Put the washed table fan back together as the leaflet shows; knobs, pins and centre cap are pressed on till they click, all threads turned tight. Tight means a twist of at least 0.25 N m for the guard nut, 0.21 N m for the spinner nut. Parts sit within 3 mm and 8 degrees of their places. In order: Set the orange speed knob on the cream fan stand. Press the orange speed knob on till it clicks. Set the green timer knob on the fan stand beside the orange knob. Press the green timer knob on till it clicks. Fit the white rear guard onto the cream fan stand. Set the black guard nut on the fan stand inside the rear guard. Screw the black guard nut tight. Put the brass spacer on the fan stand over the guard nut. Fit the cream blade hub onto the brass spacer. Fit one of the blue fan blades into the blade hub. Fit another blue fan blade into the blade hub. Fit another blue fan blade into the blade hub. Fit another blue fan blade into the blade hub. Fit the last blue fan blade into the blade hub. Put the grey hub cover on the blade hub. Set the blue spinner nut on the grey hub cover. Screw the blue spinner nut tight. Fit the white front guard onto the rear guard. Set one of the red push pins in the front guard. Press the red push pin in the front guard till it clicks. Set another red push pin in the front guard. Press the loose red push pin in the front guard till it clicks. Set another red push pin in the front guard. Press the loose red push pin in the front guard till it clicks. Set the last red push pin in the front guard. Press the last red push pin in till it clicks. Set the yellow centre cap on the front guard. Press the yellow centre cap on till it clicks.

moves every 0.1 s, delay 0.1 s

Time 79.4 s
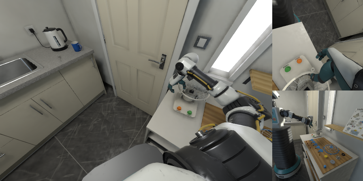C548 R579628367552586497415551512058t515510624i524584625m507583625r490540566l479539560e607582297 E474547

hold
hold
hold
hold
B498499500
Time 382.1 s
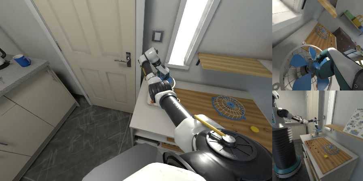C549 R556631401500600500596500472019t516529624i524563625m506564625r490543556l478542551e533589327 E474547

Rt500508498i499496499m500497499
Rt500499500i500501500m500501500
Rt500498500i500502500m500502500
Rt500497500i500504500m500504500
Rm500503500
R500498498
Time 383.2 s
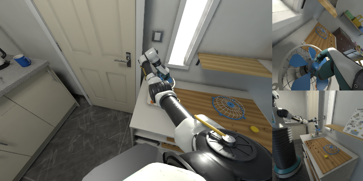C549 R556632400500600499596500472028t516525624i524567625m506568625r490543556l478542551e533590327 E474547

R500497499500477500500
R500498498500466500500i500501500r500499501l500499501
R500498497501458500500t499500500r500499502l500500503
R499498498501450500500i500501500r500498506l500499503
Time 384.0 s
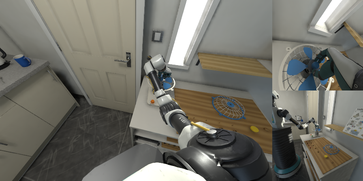C549 R557632401500600499566500575029t515525624i524569625m506569625r490539562l478540557e554614309 E474547

R499497499500436500500
R498497499500436500500r500500502
R499498498500438501500r500501502
R499497499500442501500l501499501
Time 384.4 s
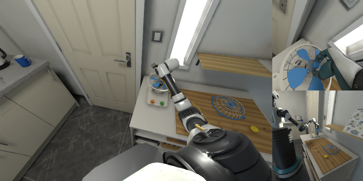C548 R556632401502600499491501600029t515525624i524569625m506569625r490539565l478540559e577610303 E474547

R500497499500445502500
R500497500500447502500
R500498500500449501500
R500497500500450501500
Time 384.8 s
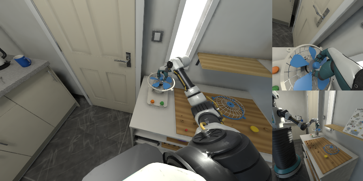C548 R556632401501600500429501571029t515525624i524569625m506569625r490540566l479539560e584600308 E474547

R500498499500453501500
R500497499500454500500
R498498498500464500500
R498497498500479500500
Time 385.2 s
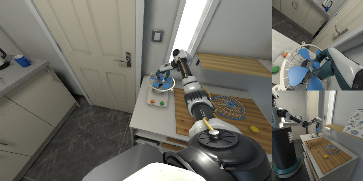C549 R556631401500600500402500521029t515525624i524569625m506569625r490540566l479539560e572592320 E474547

hold
hold
Rt500505500i500495500m500496500
hold
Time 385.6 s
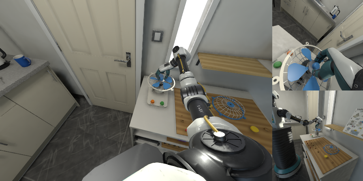C549 R556631400500600500401500515029t515525624i524568625m506569625r490540566l479539560e571591322 E474547

Rt500505500i500494500m500496500
Rt500501500i500499500m500500501
Rt500508498i499496499m500498499r500500499l500500499
Rt501515496i499493498m500494498r500500497l500500497
Rt501519494i498491497m500492497l501500497
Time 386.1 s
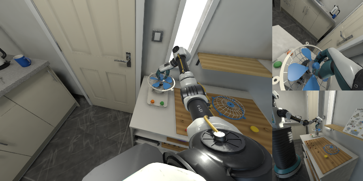C549 R556631401500600500401500515021t515529624i524564626m506566625r490540565l479539558e571591322 E474547

Rr500500497
Rt501519494i498490497m499492497r500500497l501501497
R499499498
R499499499500508500500r500500497l500500498
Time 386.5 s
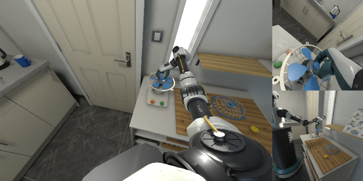C549 R556632400500600500401500515020t515529624i523564625m506565625r490540561l479540555e570591322 E474547

R500499499500524500500r500500497l500500498
R500499499500537500500
R499499498501544500500
R499499499501548500500r500501498l500501498
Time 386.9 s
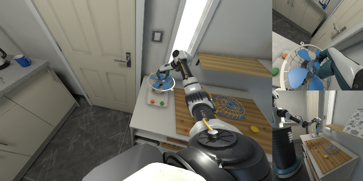C548 R556632401500600500414501551020t515530624i524564625m506565625r490540558l479540553e580598313 E474547

R499499499501551500500
R499499499500552500500
R499499499500553500500r499501499l500501499
R500499499501556500500
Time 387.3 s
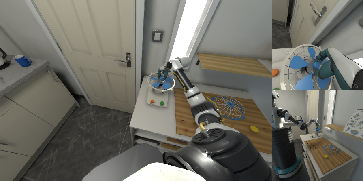C548 R556632401500600499455501589020t515530624i524564625m506565625r491541557l479541551e585603305 E474547

R500499499501560500500
R501499499500563499500i499489497r500502500
R501499499500565499500
R501499499499565499500
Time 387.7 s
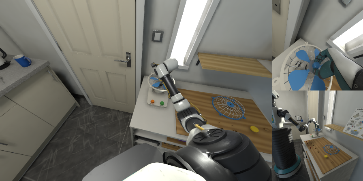C548 R556632401499600500529500596020t515530624i524564626m506565625r490542556l478542551e570613304 E474547

R501499498500564499500
R501499498499564499500
R501499498499562499500
R501499497499556499500
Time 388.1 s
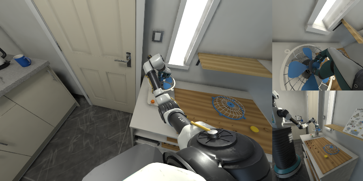C549 R556632401499600500594501535019t515530624i525563626m506564625r490543556l478542551e543608315 E474547

R501499497500549499500
R501499497500543499500
R501499496500534500500
R501499496499520500500
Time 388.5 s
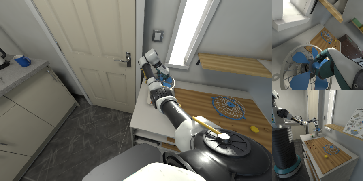C549 R556632401500600500598500479019t515529624i525563626m506564625r490543556l478542551e534593325 E474547

hold
hold
hold
Rt502515495i498492497m500495498
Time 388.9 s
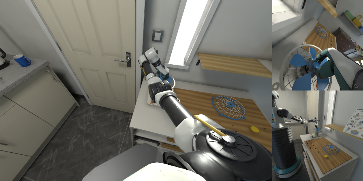C549 R556632400500600500596500472019t515529624i525563626m506564625r490543556l478542551e533590326 E474547

Rt501506498i499497499m500498499
R501498496t500499500i500501500m500501500
Rt499497500i500503500m500503500
Rt499497500i500504500m500505500
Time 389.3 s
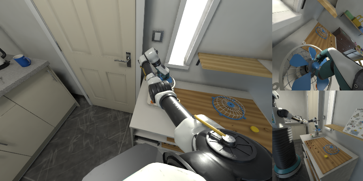C549 R556632400500600499596499472024t516526624i525565626m506565625r490543556l478542551e533590327 E474547

Rm500502500
Rm500501500
hold
hold
hold
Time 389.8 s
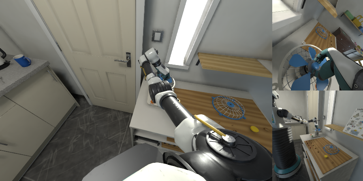C549 R556632400500600499596500472028t515525624i525568625m506568625r490543556l478542551e533590327 E474547

R499497499501499500500
R500498499501488500500i500502500r500499502l500499501
R500498498500474500500i499501500l500499503
R500499497500463500500m500501501r500498506l501498506
R500497498500455500500r500499504
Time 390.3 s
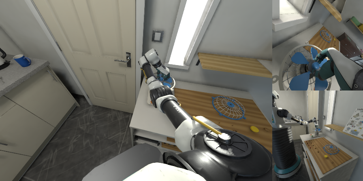C549 R557632400500600500600500498029t515525624i524569625m506568625r490541559l478540554e537599322 E474547

R499498498500447500500l500499502
R499498498500441500500r500500502l500500502
R499498498500438500500
R500497499500437500500r500500502
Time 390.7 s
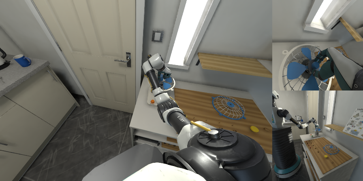C549 R557632400500600499576501565029t515525624i524569625m506569626r490541563l478539557e550613310 E474547

R499498499501437500500m501500500r500500502l500500502
R499497499501436500500r500500502
R499498499500436500500
R499497499500439501500r500499501l501500501
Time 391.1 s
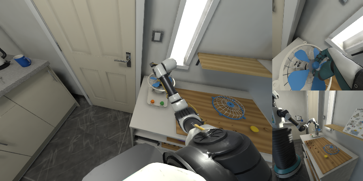C548 R556632401501600500504500600029t515525624i524569625m507569626r490541565l478539559e574612303 E474547

R499497499500443501500
R499497499500446501500
R500497500500448501500
R501498500499450501500
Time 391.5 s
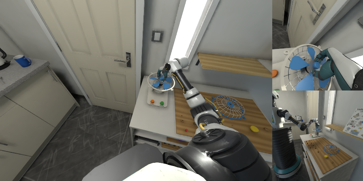C548 R556632400502600500444501583029t515525624i524569625m507569626r490540566l479539560e584604304 E474547

R501498500499451501500
R500497499500453501500
R499497499500456501500
R498497498500469500500
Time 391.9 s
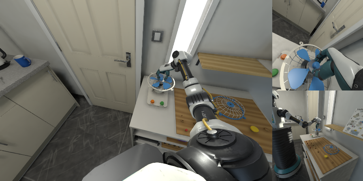C549 R556632401500600500404500530029t515525624i524569625m507569626r490540566l479539560e575594318 E474547

R498497498500483500500
R499498497
Rt500503500i500496500m500496500
Rt500504500i500495500m500494500
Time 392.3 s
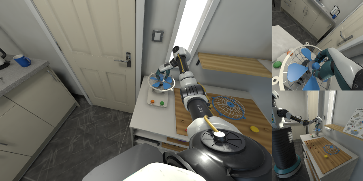C549 R556631400500600500401500515028t515525624i524568626m507568626r490540566l479539560e571591322 E474547

Rt500504500i500494500
Rt500504500i500494500m500499499
Rt500501500i500498500m499497499
R500499498t500509498i499496499m499494498r500500499l500500499
Rt501514496i498494497m499492497r500500497l500500497
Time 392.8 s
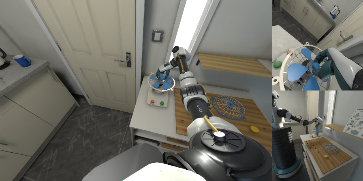C549 R556631401500600500401500515023t515527625i524564626m506565626r490540566l479539560e571591322 E474547

Rl501500497
R500499498500501500500t501514497i499493498m500492498r500500497
R500499499500513500500r500500497l501501497
R500499499500528500500t501514496i499492498
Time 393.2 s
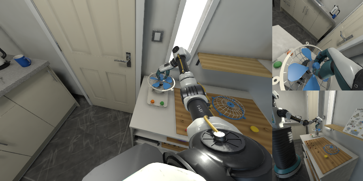C549 R556632401500600500401500516020t515529624i524563625m506564626r490540562l479539557e571591322 E474547

R500499498500540499500t501516495i498491497m500491496r500500497l500500498
R500499498501546500500t501518494i498490497m500490496r500500497l500500498
R499499498501549500500i498489497l500500498
R499499498501551500500r500501498l500501498
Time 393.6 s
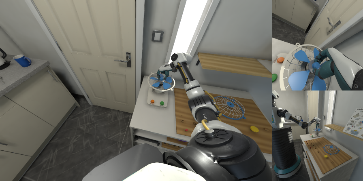C548 R556632401501600500421501561020t515529624i524564625m506564626r491540559l479540553e581598312 E474547

R499499498500553500500
R499499498500554500500
R500499498500557500500r499501499l500501499
R500499498501561500500
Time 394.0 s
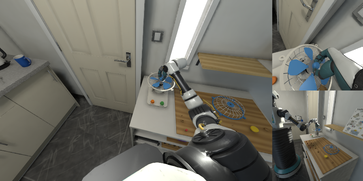C549 R556632401500600499485500599019t515529624i524564626m507564626r490541557l479541552e579609303 E474547

R500499498500564500500
R500499498500565499500r500501499
R500499498499564499500
R500499498499564499500
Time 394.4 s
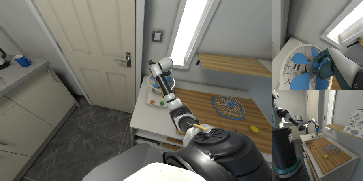C549 R556632401499600500562500578019t515529624i524563626m507564626r490542556l478542551e556614308 E474547

R501499497499563499500
R500499497500561499500
R500499497500554499500
R500499497500547500500
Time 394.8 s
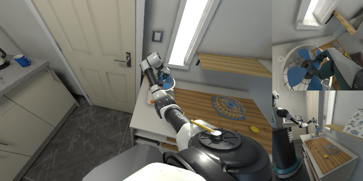C549 R557632401500600500599500513019t515529624i524563626m507563626r490542556l478542551e539603319 E474547

R500499497499541500500
R500499497499530500500
R500499497499516500500
hold
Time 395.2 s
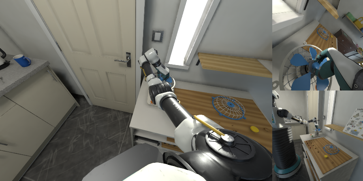C549 R556632400501600500596499472019t515528624i524563626m507563626r490542556l478542551e533590327 E474547

hold
Rt501517495i498491497m499493497r500501500
Rt501508498i499496499m500497499
Rt500499500i500501500m500501500r500499500
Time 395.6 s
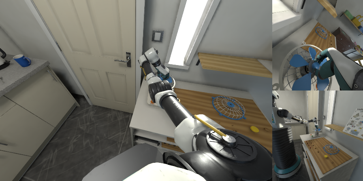C549 R556632400501600500596499472020t516528624i524563626m506563626r490543556l478542551e533589327 E474547

Rt500497500i500503500m500503500r500499500
Rt499496500i500504500m500505500
R500498498
Rt500499500i500504500m500504500r500500501l500499501
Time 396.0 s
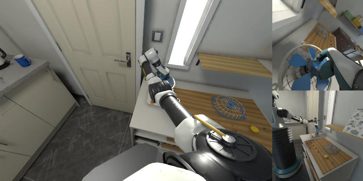C549 R556632400500600499596499472028t515524624i524567626m507568626r490542556l478542551e533589327 E474547

Ri500502500m500502500r500499502l500499504
Rt500501500r500499506l500499503
Rr500499504l501499506
Rr500500503
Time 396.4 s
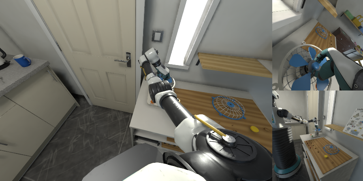C549 R556632400500600499596500472030t515525624i524569626m507569626r490540561l478540555e533589327 E474547

R500497499501490500500m500499500r500500502
R500497498501476500500r500500502l500500502
R500498498500464500500r500500502
R500498498500456500500r500500502l500499501
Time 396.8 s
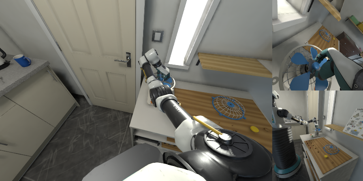C549 R557632400500600500600500496029t515525624i524569626m506569626r490540564l479540559e537599322 E474547

R499498498500449500500r500500502
R499499498500442500500r500500502
R499498498500439500500
R500497499500438500500
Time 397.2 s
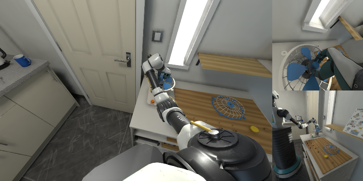C549 R557632400500600499579501562029t515525624i524569626m506568626r490540566l479539560e549613311 E474547

R499497499501437500500
R499497499501436500500
R498498499500436501500
R499497499500437501500
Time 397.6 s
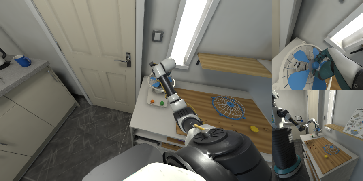C548 R556632401501600500510500600029t515525624i524569626m506569626r490540566l479539560e572613304 E474547

R499497499500441501500
R500497499500445501500
R500498499500448501500
R500497500500449501500
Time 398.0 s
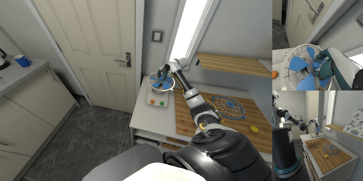C548 R556632400501600500440501580029t515525624i524569626m506569626r490540566l479539560e584602306 E474547

R500497500500451501500
R500497500500453501500
R500498499500455500500
R498498498500466500500
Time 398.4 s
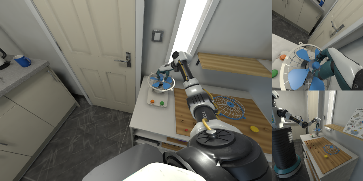C549 R556632401500600500405500532029t515525624i524569626m506569626r490540566l479539560e576595317 E474547

R498497498500480500500
hold
Rt500501500i500497500m500498500
Rt500505500i500494500m500494500
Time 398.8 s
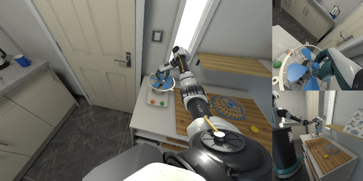C549 R556632400500600500401500514028t515525624i524568626m506568626r490540566l479539560e570591322 E474547

R500499498i500494500
Rt499504500i500493499m500499499
Rt500503499i499497499m500497498
Rt501510497i499495498m500494497r500500498l500501498
Rt501513496i498494498m499492498r500500497l501500497
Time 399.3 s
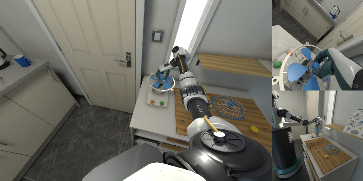C549 R556632401500600500401500515021t515528624i524563625m507565625r490540566l479539559e570591322 E474547

Rl501501497
Rr500500497l501501497
R500499498500510500500r500500497
R500499499500526499500l500500498
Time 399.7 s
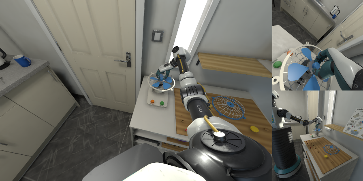C549 R556632401500600500402500518020t515529624i524563625m506564625r490540562l479540555e571591321 E474547

R500499498500538499500t501512497i499493498r500500497l500500498
R500499498500545500500t501514496i499492498m500493497l500500498
R500499498501549501500t501516496i499491498m500492497r500501497l500501498
R500499498501551500500t501517495i498491497m500491496l500501498
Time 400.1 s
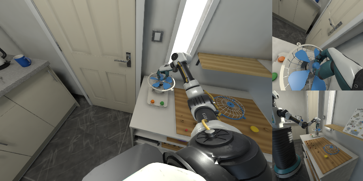C549 R556632401500600500419501558019t515529624i524563625m506564625r491540559l479540553e580598312 E474547

R499499498501552500500
R499499498500553500500i498490497r499501499l500501499
R499499499500557500500r499501499
R500499499500561500500
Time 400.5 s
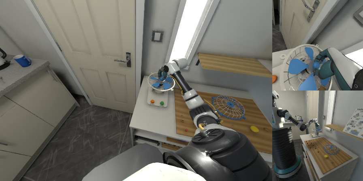C549 R556632401500600500482500598019t515530624i524563625m506564625r490542557l478542551e580609303 E474547

R500499499500563500500
R501499498500564499500r500501499
R501499498499565499500
R501499498499564499500
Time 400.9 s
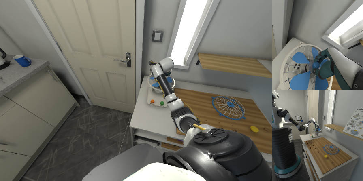C549 R556632401499600500558500581019t516530624i525563626m506564625r490542556l478542551e557615307 E474547

R500498498499564499500
R500498497500562499500
R500498497500556499500
R501498497500548499500
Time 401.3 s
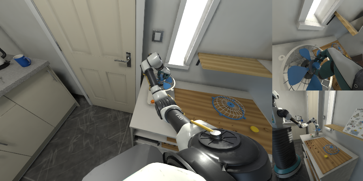C549 R556632401500600500599500516019t516530624i525563625m506564625r490543556l478542551e539604318 E474547

R501499497499542500500m500492498
R501498497500532500500
R500498497500519500500
hold
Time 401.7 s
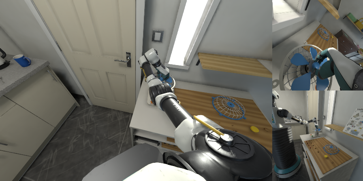C549 R556632400501600500596499473019t516529624i525563625m506563626r490543556l478542551e533590326 E474547

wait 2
Rt499513496i498493498m500495498
Rt500504499i499498499m500498499
Rt500499500i500501500m500501500
R500498497t500497500i500503500m500503500
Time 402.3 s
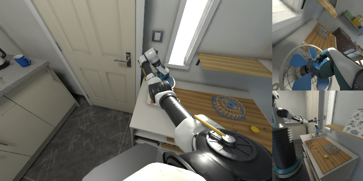C549 R556632400501600500596499472020t516528624i524564626m506564626r490543556l478542551e533590326 E474547

Rt499496500i500504500m500504500
Rm500504500
Ri500503500m500503500r500500501
Rt499500500r500498503l500500503
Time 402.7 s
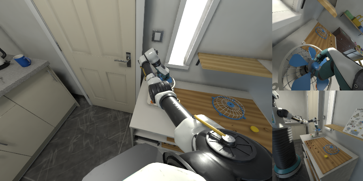C549 R556632400500600500596499472028t516524624i525568626m506568626r490543556l478542551e533590327 E474547

Ri499501500r500498506l501498505
Rr500499504l500499503
R500497498500498500500m501500500l501498505
R500497498500486500500r500500502l500499504
